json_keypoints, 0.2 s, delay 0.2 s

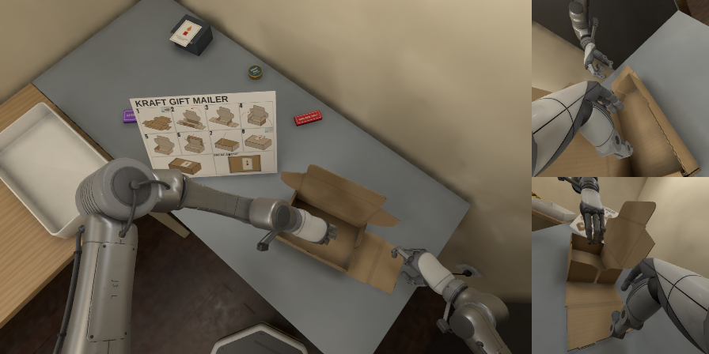R 628 -180 72, 4 36 -93, 60 74 32, 27, tips 15 20 124, 17 80 124, 7 47 80, -11 44 71. L 608 90 109, 30 3 -95, -5 100 1, 69, tips 12 -9 134, 25 -93 136, 6 -94 136, -12 -94 131. Base. Camera 394 119 1026, 32 16 -93, 42 -91 -2
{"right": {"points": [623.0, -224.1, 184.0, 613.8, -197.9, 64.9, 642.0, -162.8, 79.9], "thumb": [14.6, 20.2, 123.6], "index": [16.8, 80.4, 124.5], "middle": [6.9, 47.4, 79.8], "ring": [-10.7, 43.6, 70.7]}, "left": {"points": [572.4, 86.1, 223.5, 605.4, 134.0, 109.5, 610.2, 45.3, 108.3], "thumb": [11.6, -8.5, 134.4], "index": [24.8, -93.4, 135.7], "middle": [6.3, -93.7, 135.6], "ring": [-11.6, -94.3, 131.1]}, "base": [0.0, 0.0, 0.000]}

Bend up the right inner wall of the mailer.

{"right": {"points": [621.3, -241.6, 180.2, 622.5, -223.2, 59.1, 629.9, -177.9, 75.9], "thumb": [14.8, 19.7, 122.0], "index": [16.2, 81.8, 123.5], "middle": [6.9, 46.3, 80.4], "ring": [-10.7, 43.6, 72.1]}, "left": {"points": [577.5, 85.0, 145.9, 611.9, 131.5, 31.7, 616.8, 42.6, 31.7], "thumb": [11.3, -8.4, 134.4], "index": [24.8, -93.6, 135.7], "middle": [6.3, -93.8, 135.6], "ring": [-11.5, -93.8, 131.1]}}
